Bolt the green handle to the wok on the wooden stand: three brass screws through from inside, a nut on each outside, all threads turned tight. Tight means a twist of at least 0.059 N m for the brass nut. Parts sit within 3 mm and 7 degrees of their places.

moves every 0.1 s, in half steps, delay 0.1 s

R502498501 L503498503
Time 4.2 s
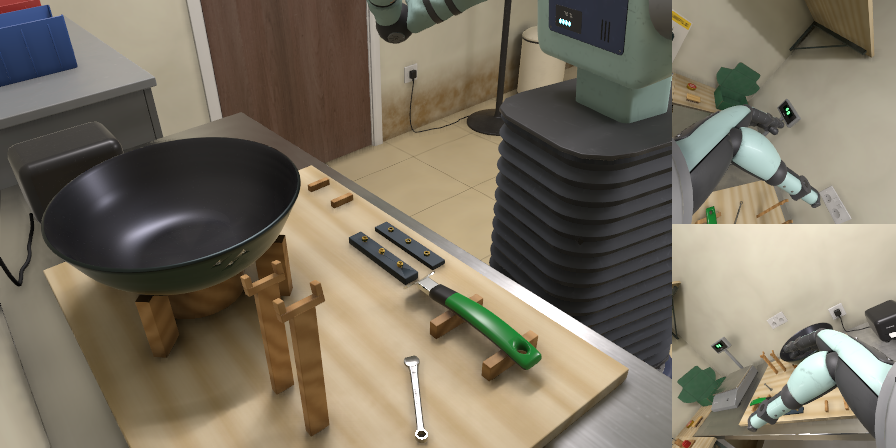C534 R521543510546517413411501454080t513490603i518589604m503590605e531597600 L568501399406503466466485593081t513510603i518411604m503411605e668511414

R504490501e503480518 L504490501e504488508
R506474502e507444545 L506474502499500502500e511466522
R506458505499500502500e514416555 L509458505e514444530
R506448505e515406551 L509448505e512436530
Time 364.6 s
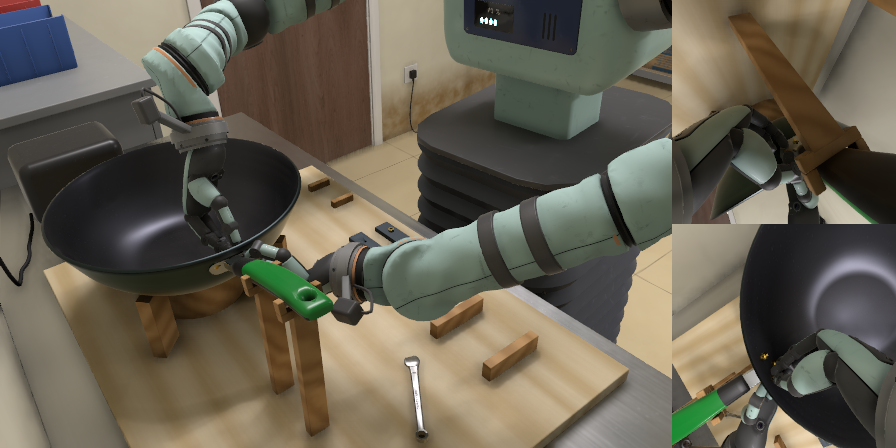C534 R465595386556546431452586519000t509539602i518544604m503548604e461558485 L467598383414456527536412469001t514471591i515452592m505464562e576558357

L500498503477492527500t501498498i501502498
L499498502455484549500t501496498i501502498m500500498
L501500498443478557500i500503499m500500497
L501500496441474558500t500495499i500504499
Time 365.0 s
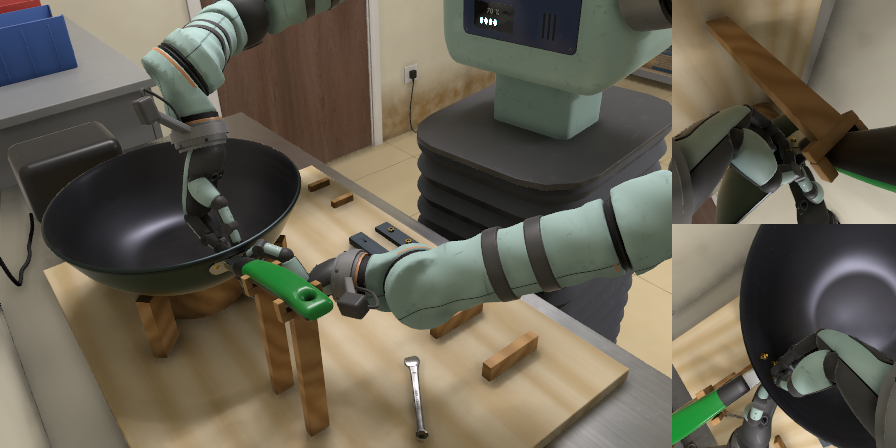C534 R465595386556546431452586519000t509538602i518544604m503548604e461558485 L467597384422445531554417487000t515472590i516455591m505464562e580570360

L501500496441472558500t500495498i501505498m500500497
L501498498443474552500t500494498i501506497
L502498501466482532500t500493497i501507496m500500498
Lt501492497m500500498
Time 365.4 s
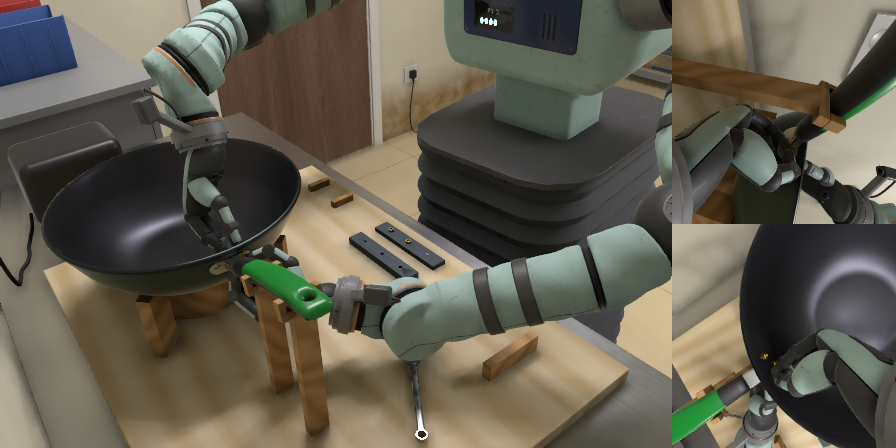C534 R465595386556546431452586519000t509538602i518544604m503548604e461558485 L467597383441434546581450532000t515471590i516455592m505464558e579587371

L504496501499498502500i502507496m500500498
L504496501500500500500t501491496i502508495m500500498
hold
Lt500494497i499506496
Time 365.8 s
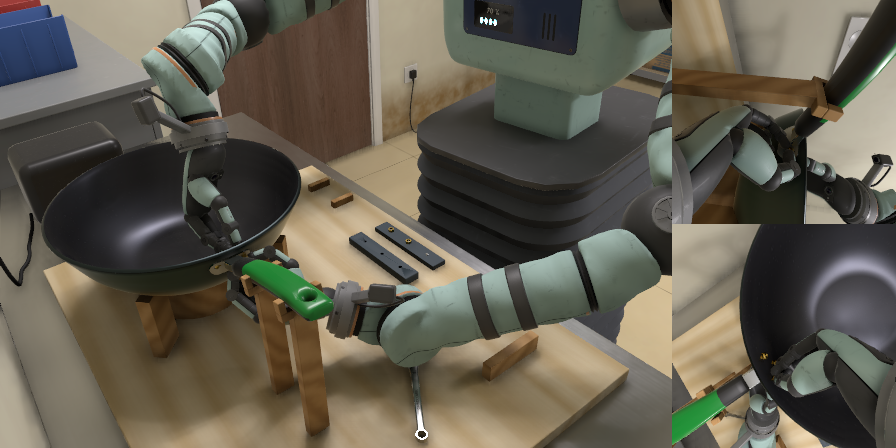C534 R465595386556546431452586519000t509538602i518544604m503548604e461558485 L467598384443433548582456536000t516470590i519455592m505464555e579589372

Lt499498499i497503498
L504492498t500501500i498499500m500500501
Lt501502500i500498500
L502496501506502495500t501503500i500497500
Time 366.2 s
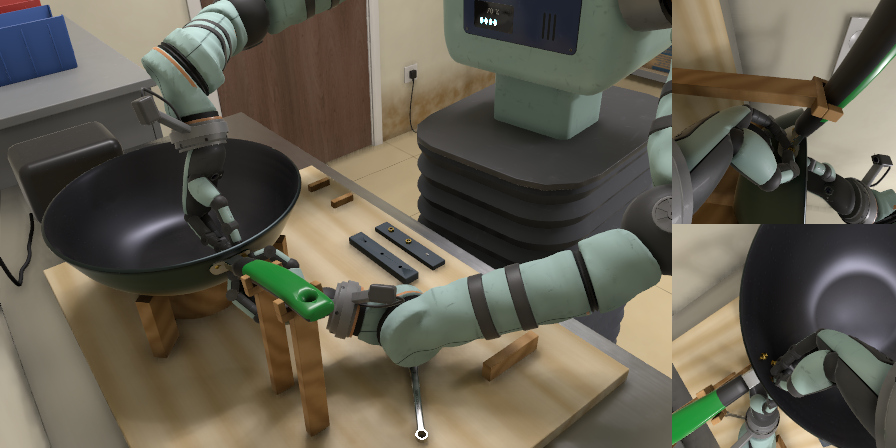C534 R465594386556546431452586519000t510538602i518544604m503548604e461558485 L467597383443433548582456536000t514470590i517454592m505464555e579589372

L504496501528514476500t500504500i500497500
L504494501551524456500t500504500i500495500
L504494501559524447500t500501500i499495500m500500503
L506496502558524444500m500500504
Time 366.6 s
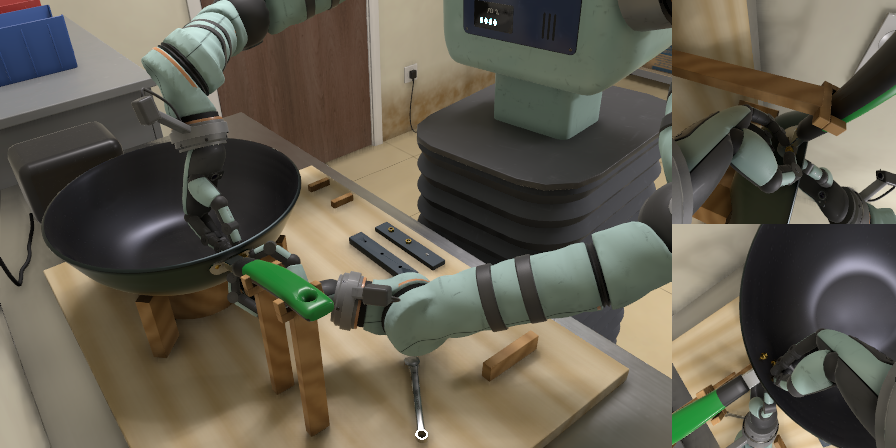C534 R465595386556546431452586518000t510538602i518544604m503548604e461558485 L467597383435435540575436517005t515474590i517451592m505464556e581584367

L505494504558524441500i498498500m500500505
L503494500550520445500
L502496497528512466500m500500502
Li499500500m500500501
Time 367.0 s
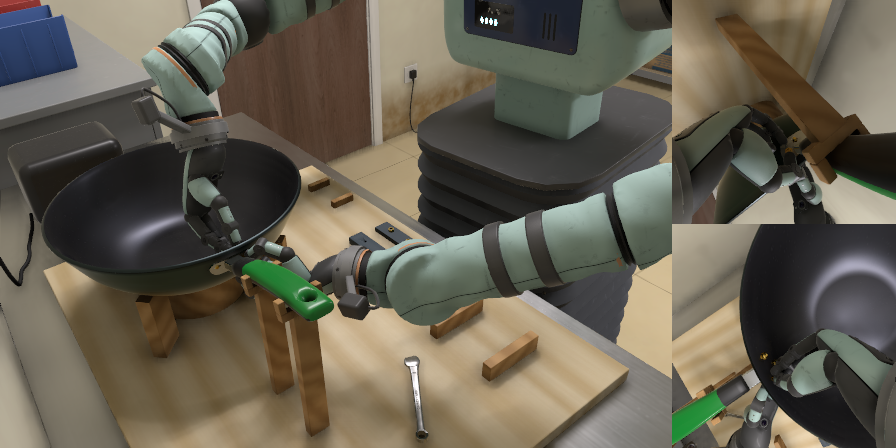C534 R465594386556546431452586519000t510538602i518544604m503548604e461558485 L467597383416453527541413473006t515474590i516447592m505464561e578562357

L503494500
hold
hold
L502498501t499497500i500504500
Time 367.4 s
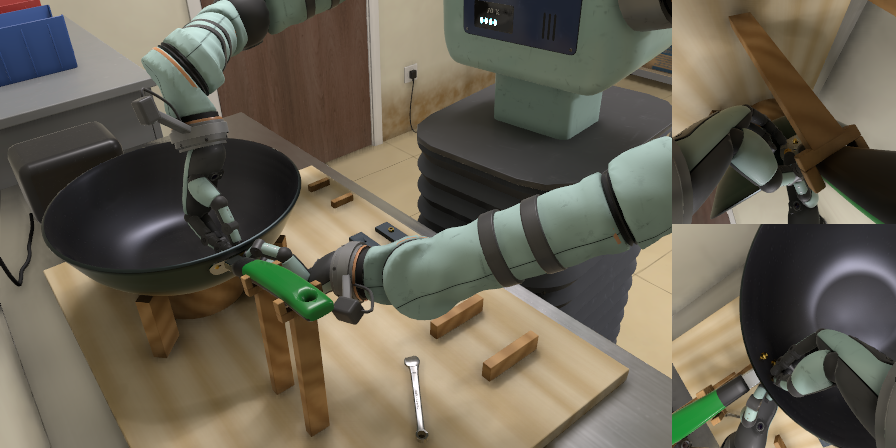C534 R465595386556546431452586519000t510538602i518544604m503548604e461558485 L467597383414456527536412469006t515474590i515447592m505464562e576558357

Lt500496500i501505500
Li501505500
L503498500t500502500i501505500
Lt500502500i500505500
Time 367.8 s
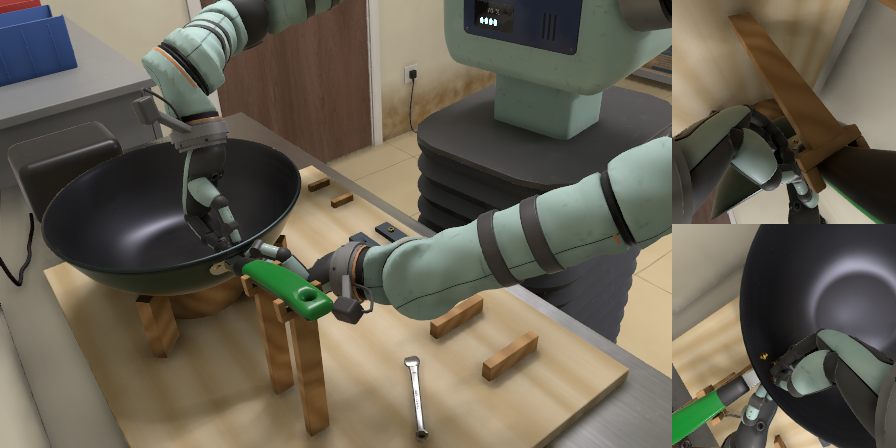C534 R465595386556546431452586519000t510538602i518544604m503548604e461558485 L467597383414456527536412470002t515472591i516452592m505464562e576558357

L502498501496498505500i500505500
L500498503477492527500t500498499i500501499
L500500500455484549500t501494498i501503497m500500499e531614529
L501500498445478559500t500495498m500500498
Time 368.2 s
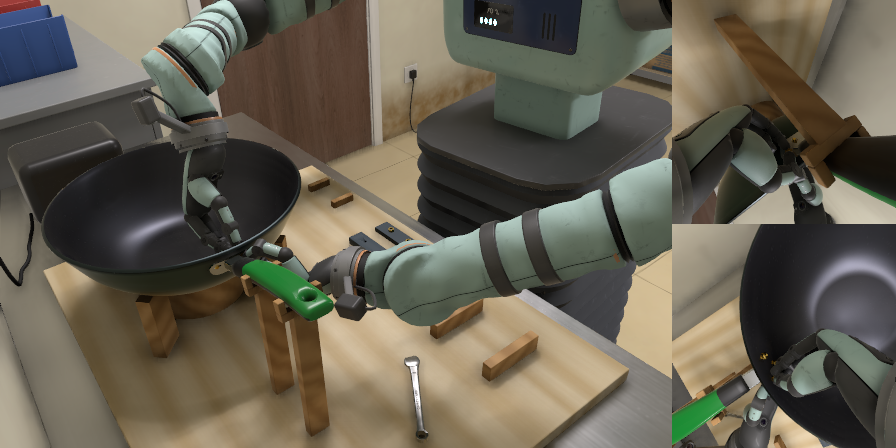C534 R465595386556546431452586519000t509538602i518544604m503548604e461558485 L467597383420448530549415482001t515473590i516456591m505464562e578564358

L501500496442474559500t500495499i501503499
L501498496439472557500i501504498m500500498
L501498498443472552500t500495498i500505498m500500498
L503500500466482532500t501494498i501506497m500500497
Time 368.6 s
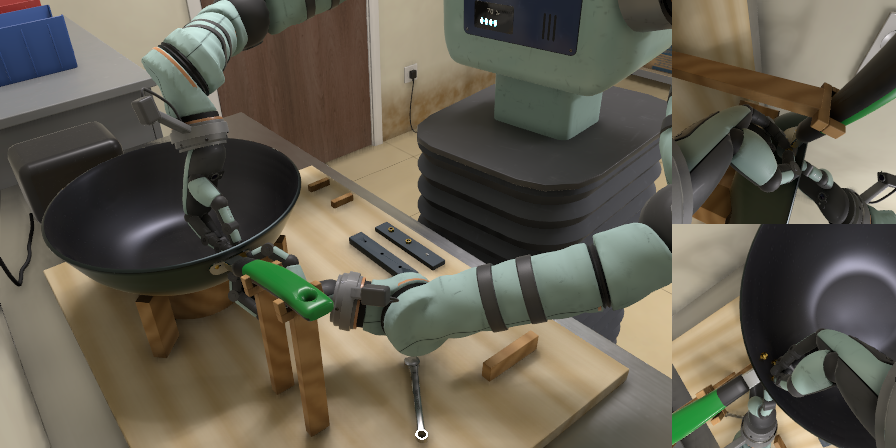C534 R465595386556546431452586519000t509538602i518544604m503548604e461558485 L467597383441434546581450532000t515471590i516455591m505464559e580589371

Lt501494497
Lt501493497i502507496m500500498
Lt500495498i500506497m500500498
Lt500494497m500500497
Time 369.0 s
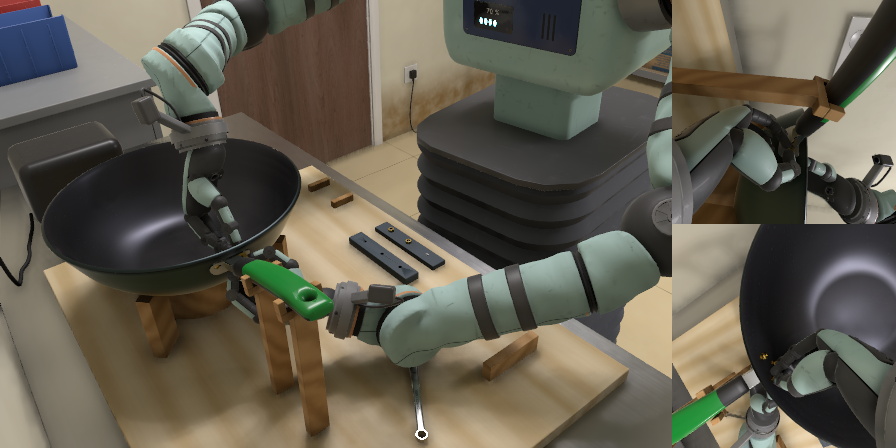C534 R465595386556546431452586519000t509538602i518544604m503548604e461558485 L467598383443433548582456536000t515471590i519455592m505464557e579590373

Lt500496498i499505497m500500499
L503494500t501499499i501501499m500500501
L504494501t501501500i502500500
Lt501502500i501498500
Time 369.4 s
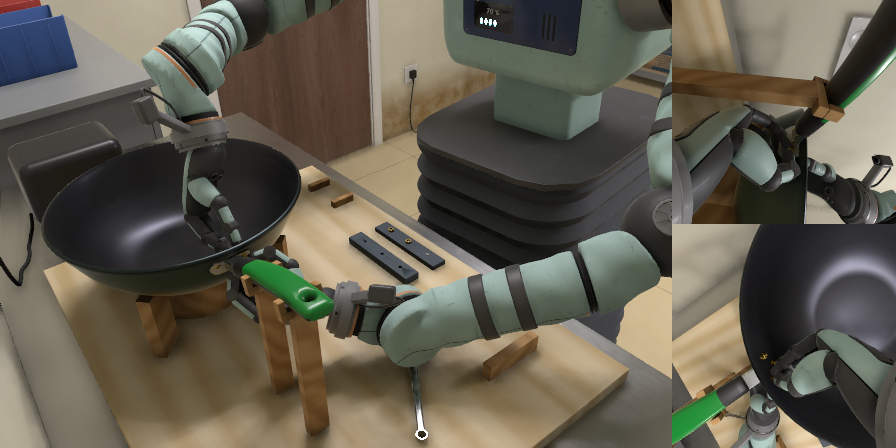C534 R465595386556546431452586519000t509538602i518544604m503548604e461558485 L467598383443433547582455536000t515471590i518455592m505464556e579590373

L503494500506504495500t501503500i501498500
L504492501529514475500t500504500i501497500
L506494499552524454500i500492500m500500502
L506494499561526446500t500501500i500492500
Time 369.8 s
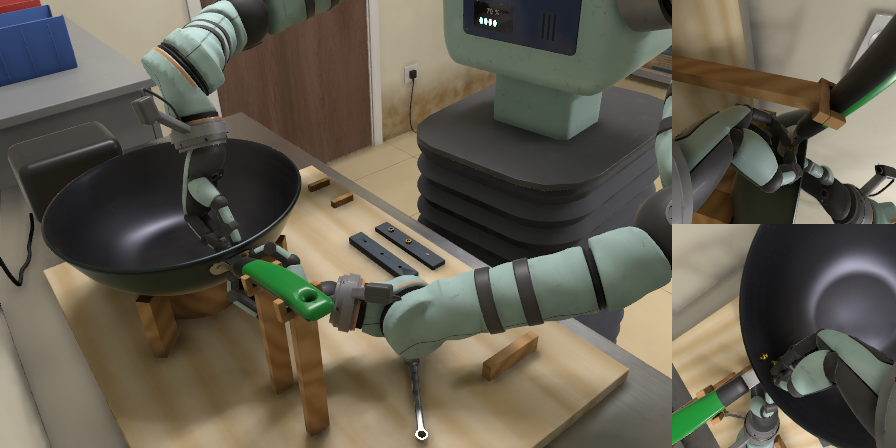C534 R465594386556546431452586518000t510538602i518544604m503548604e461558485 L467597383435435539575436516005t516474590i519451592m505464557e582585367

L504496501559524442500i499495500m500500503
L503496502556524440500t499499500i497499500m500500503
L504494501549520446500m500500503
L505494496527510468500i497501500m500500503
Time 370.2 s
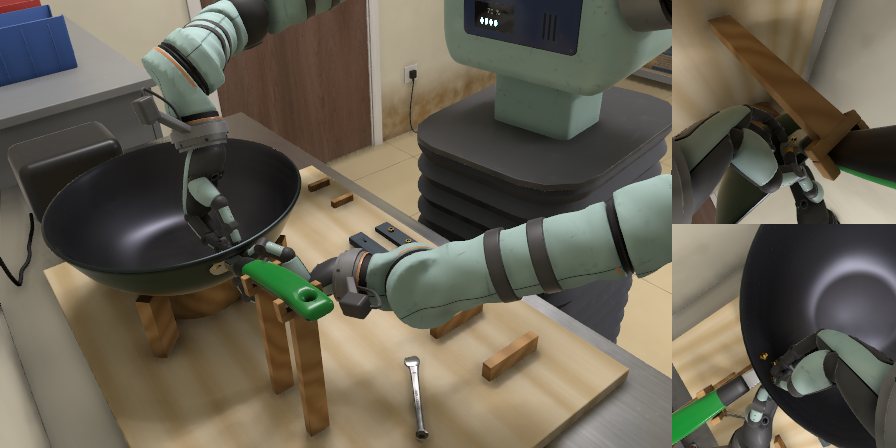C534 R465594386556546431452586519000t510538602i518544604m503548604e461558485 L467597383418450528545414477007t515474590i517446592m505464560e580568359

L502496497
Li499501500
hold
Lt500497500i500504500
L502498501t500496500i500505500
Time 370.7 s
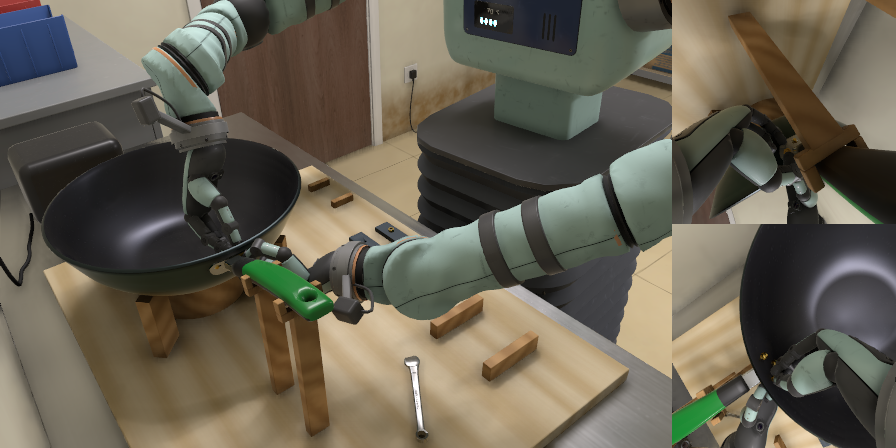C534 R465595386556546431452586519000t509538602i518544604m503548604e461558485 L467597383414456527536412469006t515474590i515447592m505464562e577558357

L502500501
Lt500497500i501505500
Lt500502500i501505500
Li501505500
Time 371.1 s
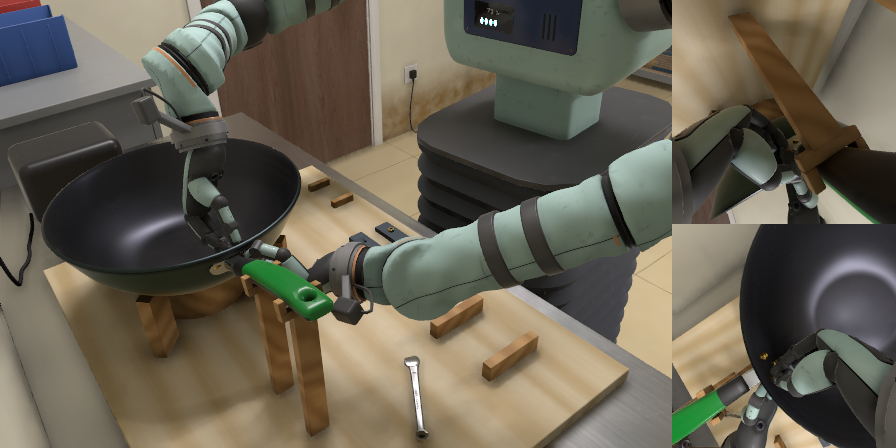C534 R465595386556546431452586519000t510538602i518544604m503548604e461558485 L467597383414456527536412469001t515472591i515452592m505464562e576559357

L502498501492498507500t500499499i500501499
L500498503471490531500t500494498i500503498m500500499
L500498500451482554500m500500498
L502498497444478560500t500494498m500500497
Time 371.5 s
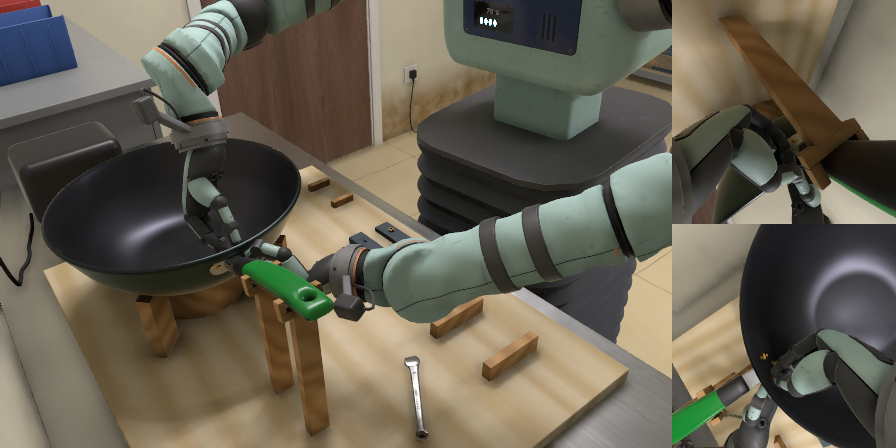C534 R465595386556546431452586519000t509538602i518544604m503548604e461558485 L467598383418450529545413479000t515472590i516455591m505464562e579565358

L501498498441474558500i501504498m500500497
L501498498439472557500t500494497i501506497m500500497
L501498498445474549500t500493497m500500497
L502498501469484527500i501507496
